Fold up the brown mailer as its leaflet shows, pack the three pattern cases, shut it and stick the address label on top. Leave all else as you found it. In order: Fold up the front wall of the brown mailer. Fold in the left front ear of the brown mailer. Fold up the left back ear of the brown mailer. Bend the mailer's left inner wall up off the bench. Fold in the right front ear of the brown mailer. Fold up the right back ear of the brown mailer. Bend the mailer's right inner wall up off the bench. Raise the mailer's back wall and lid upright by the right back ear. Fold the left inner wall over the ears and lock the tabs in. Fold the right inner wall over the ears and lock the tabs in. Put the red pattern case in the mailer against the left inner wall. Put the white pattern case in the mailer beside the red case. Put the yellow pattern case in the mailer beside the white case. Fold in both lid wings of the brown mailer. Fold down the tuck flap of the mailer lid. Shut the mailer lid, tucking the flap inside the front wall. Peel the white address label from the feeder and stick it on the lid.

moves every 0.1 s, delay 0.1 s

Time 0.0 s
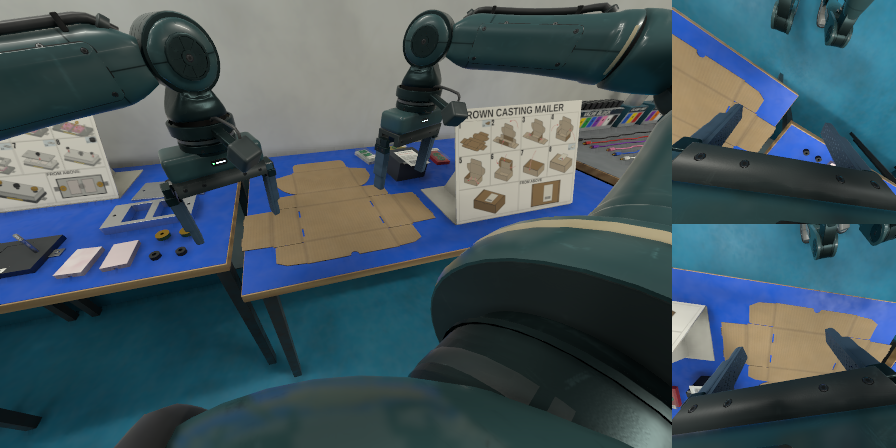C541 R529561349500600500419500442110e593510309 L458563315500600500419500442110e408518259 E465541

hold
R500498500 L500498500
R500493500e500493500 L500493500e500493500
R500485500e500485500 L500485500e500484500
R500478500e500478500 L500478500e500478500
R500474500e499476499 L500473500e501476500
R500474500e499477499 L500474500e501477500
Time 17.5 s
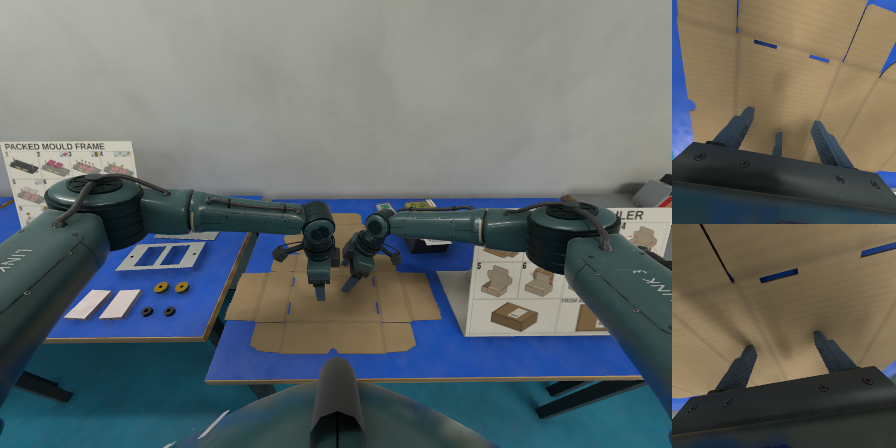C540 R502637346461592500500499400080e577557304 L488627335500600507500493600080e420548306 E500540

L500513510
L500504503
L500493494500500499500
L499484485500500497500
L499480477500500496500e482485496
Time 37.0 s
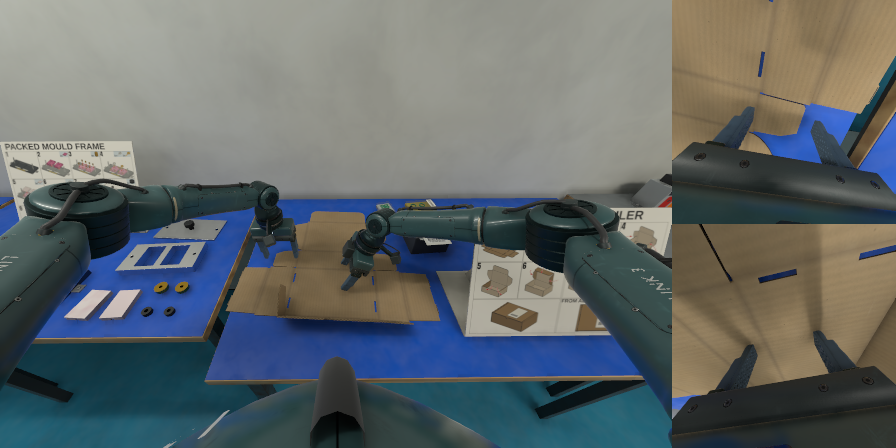C540 R502637348460592501497499400079e577556304 L456632362506600500400506503080e414550304 E500540

L503515505
L504518506500501500500e512508503
L505517506500501500500
L506512504
L508507502
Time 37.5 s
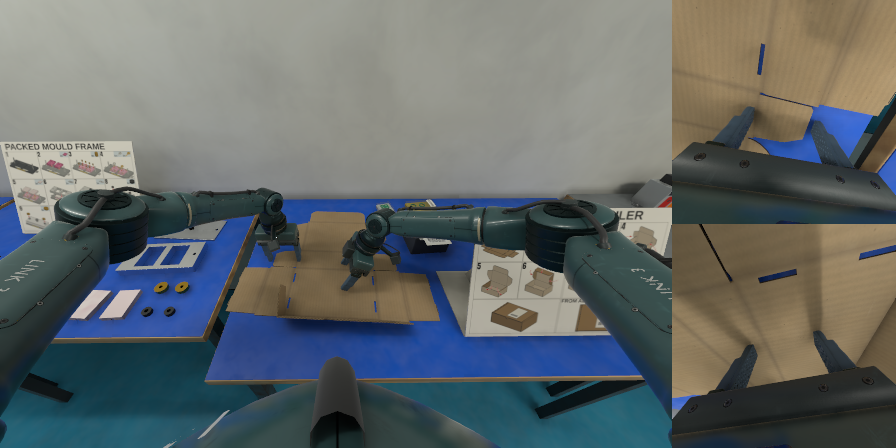C540 R502637348460592501497499400079e576556304 L457639364505600500400505505080e418553306 E500540

L510506501500501499500
L512505501
L511504501
L508502501
L508499501
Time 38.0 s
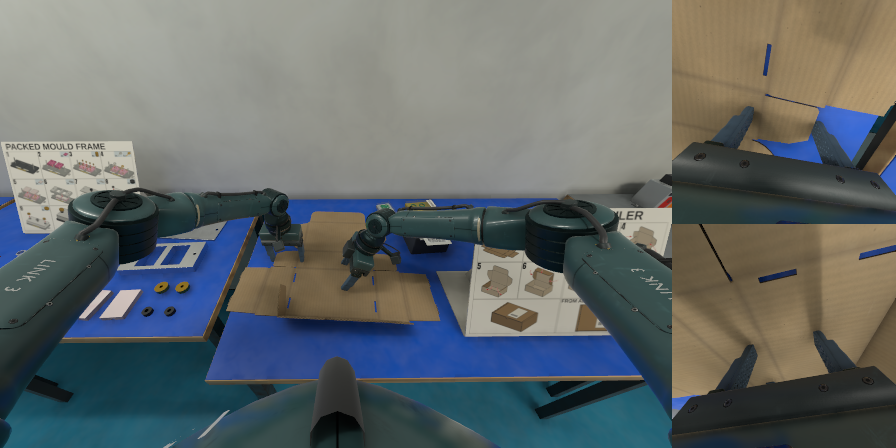C540 R502637348460592501497499400079e577557304 L459639364503600500400503505082e421554306 E500540

L508495501
L509490501
L511485501
L516481500
L521478500
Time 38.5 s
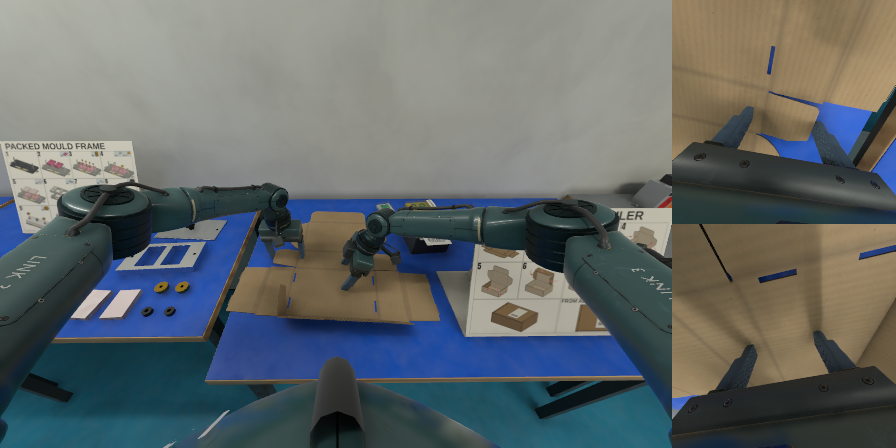C540 R502637348460592501497499400079e577556304 L460634364504600500400504505082e420552306 E500540

L528477499
L534480499
L540487499499501496500e519491504
L542495498499501494500
L543504498499501490500
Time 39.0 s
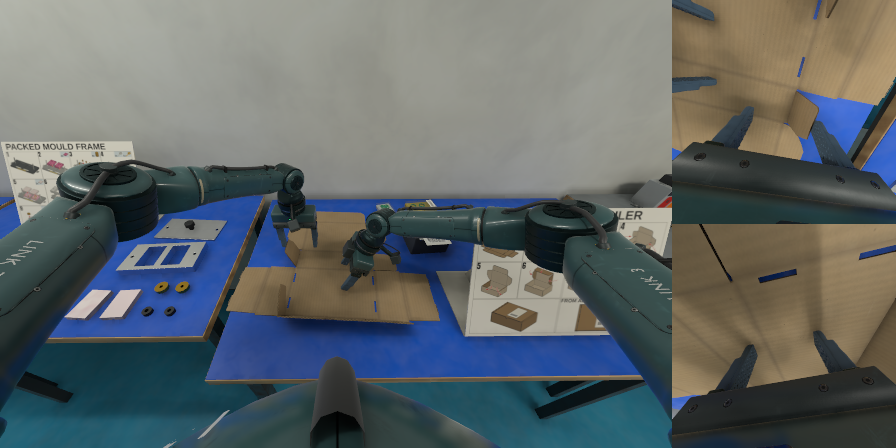C540 R502637348460592501497500400079e576557305 L473621364504600500400503504081e425545308 E500540

L540512499499501486500
L534521499499501485500
L528527500499500486500
L521528500499500489500
L515522500499500493500
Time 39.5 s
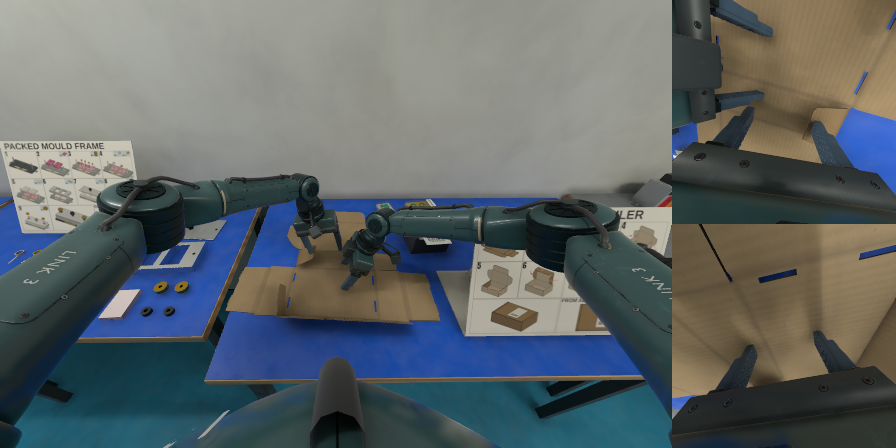C540 R502637348460592501497499400079e577556304 L491628363524597499403524505080e431551308 E500540

L508514501500500496500
L502505501500500499500
L495495501500500502500
L487484500500500505500e490482501
L478474500500500506500e486474502
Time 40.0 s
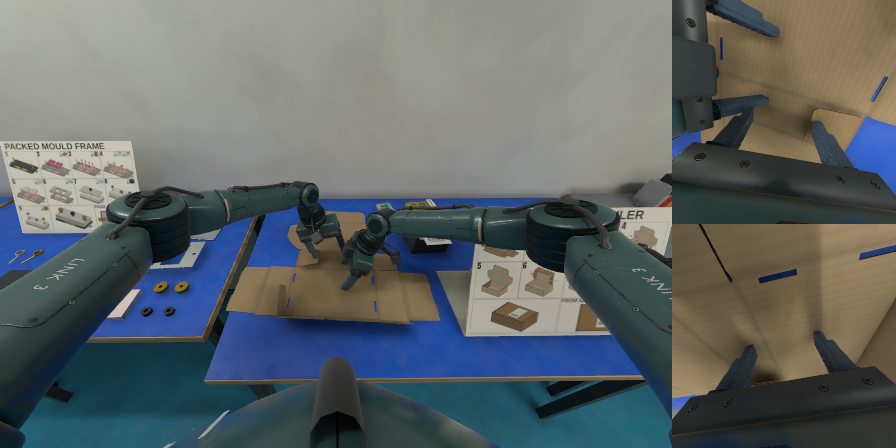C540 R502637348460592501497499400079e577556304 L492629362527596499404527505080e431555308 E500540

L472471499500500507500
L466473495500500508500
L460478491500500508500
L455488484500500507500
L452498477500500506500e458484485
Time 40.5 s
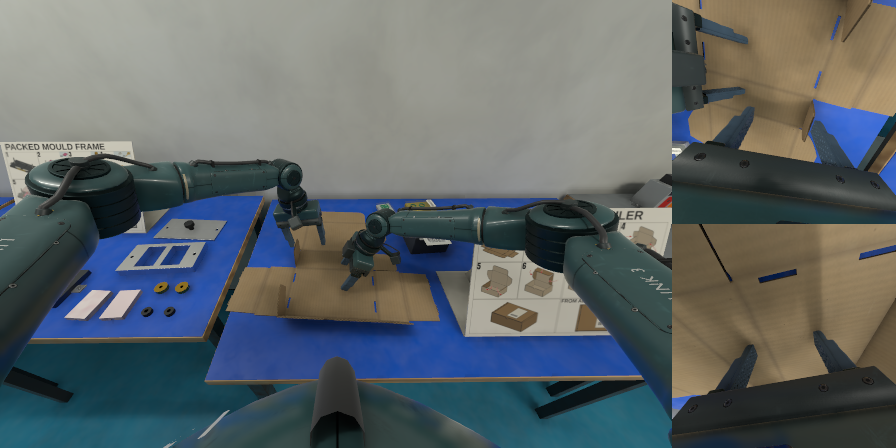C540 R502637348460592501497499400079e576557304 L475616359514599500401514505080e420543307 E500540

L451504474499500505500e458488482
L452507473499500504500e459491479
L454514475499500503500
L456522478500500503500
L459531482
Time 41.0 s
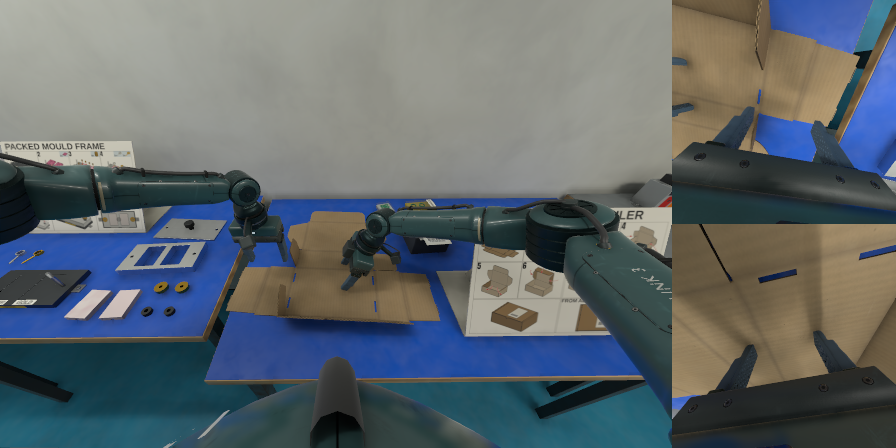C540 R502637348460592501497499400079e577556304 L450619345507600500400507505080e398537297 E500540

L464534486
L472529490499500500500
L481521493
L490512497
hold
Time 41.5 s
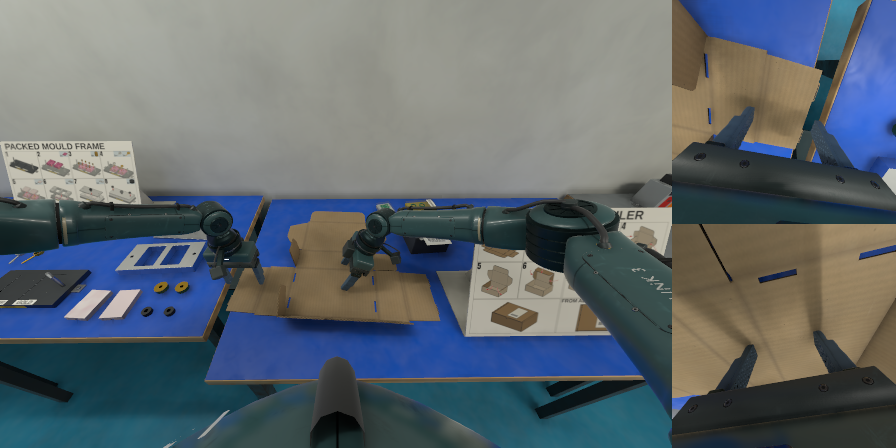C540 R502637348460592501497499400079e577556304 L435632338506600500400506505080e387543289 E500540

hold
hold
L500508503500498500500
L500515503500496500500e505502505
L501519502499496500500e507505506
L502516503500496500500
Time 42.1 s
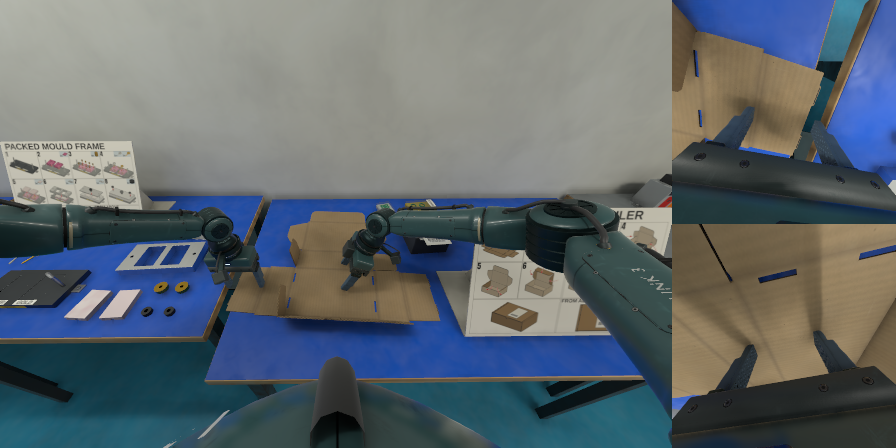C540 R502637348460592501497499400079e577556304 L435636338505600500400505502080e388544289 E500540

L504512502500497500500
L506506502
L509504501
L509503501
L508502500
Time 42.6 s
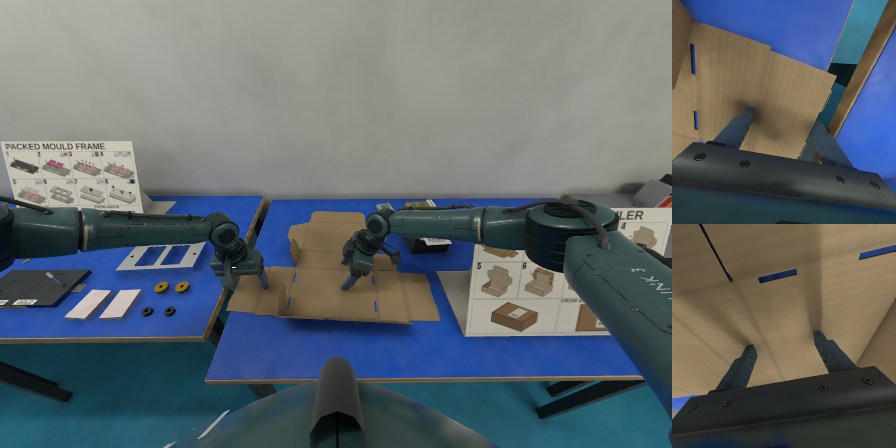C540 R502637348460592501497499400079e577556304 L437639339505600501400505499080e390546291 E500540

L507501500499500499500
L507499500496500499500
L507497500491500499500
L507497501486500499500
L507498500483501498500
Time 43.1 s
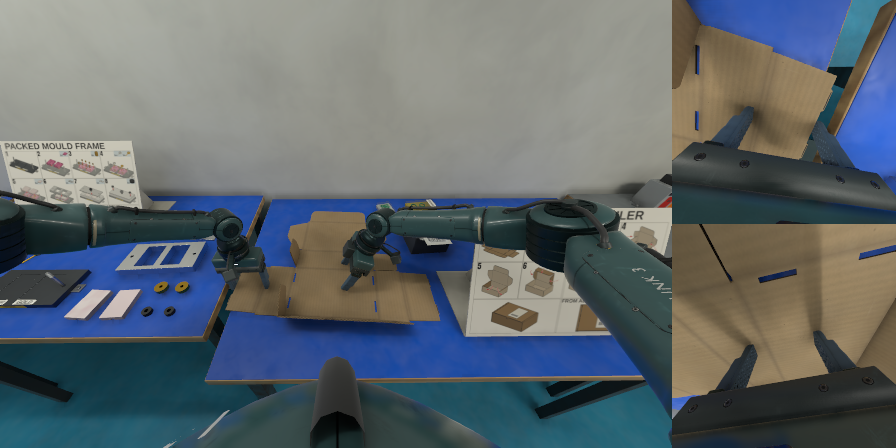C540 R502637348460592501497499400079e577556304 L437638339504600493400504498082e392546293 E500540

L508496499486505498500
L510492498490509498500
L511488498495508498500
L514485499498506498500
L516483499
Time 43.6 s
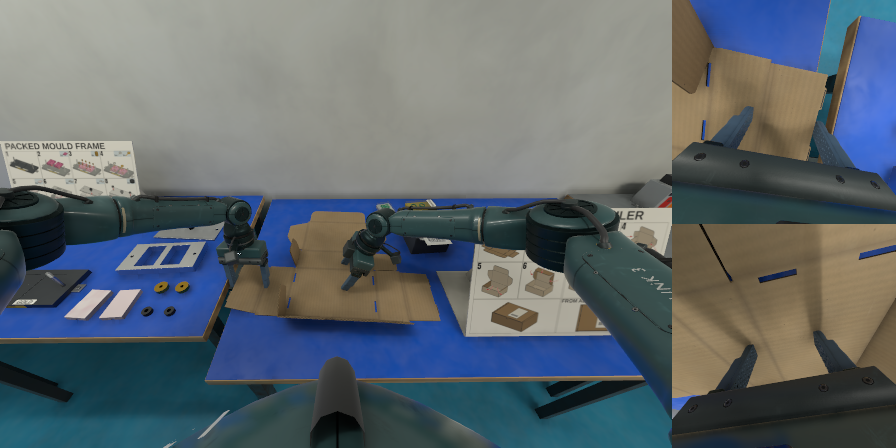C540 R502637348460592501497499400079e577556304 L438634338501597474400503507082e399548297 E500540

L520481500499502497500e504488503
L525477500
L529475500
L531475499
L531476500
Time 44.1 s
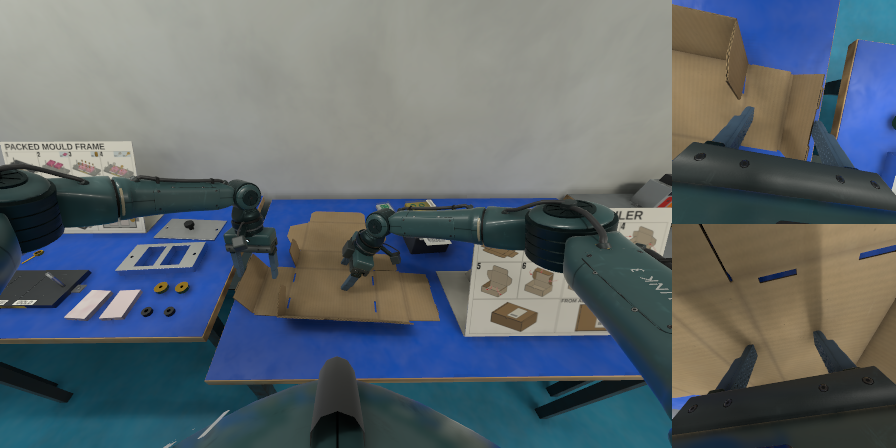C540 R502637348460592501497499400079e576556304 L448622337501596474400504509080e401542299 E500540

L533478499
L535481500e518490508
L537485500500500497500e517492507
L538488500499499494500e515497506
L540491500499497489500e509504504
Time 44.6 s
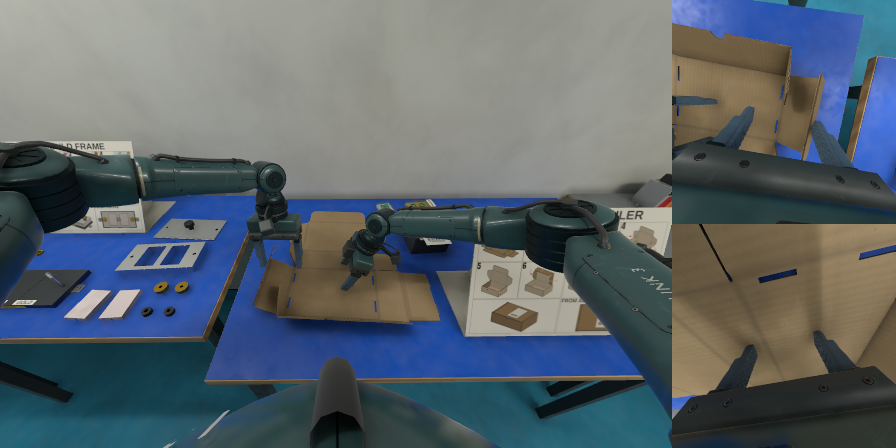C540 R502637348460592501497499400079e576556304 L465611336505596474401507509080e408537302 E500540

L540494501498496485500e506507503
L537497501498496482500
L533498501498495482500
L527500502498495482500
L523501502498496484500
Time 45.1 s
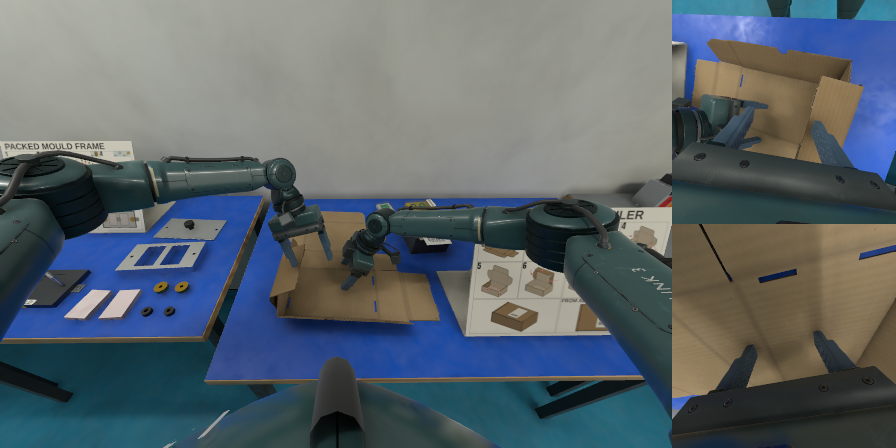C540 R502637348460592501497499400079e577556304 L485608336532591473406534501080e411541304 E500540

L514501502498497490500
L504501502499499497500
L490499501501502505500
L480495501503505511500
L476493500504507514500
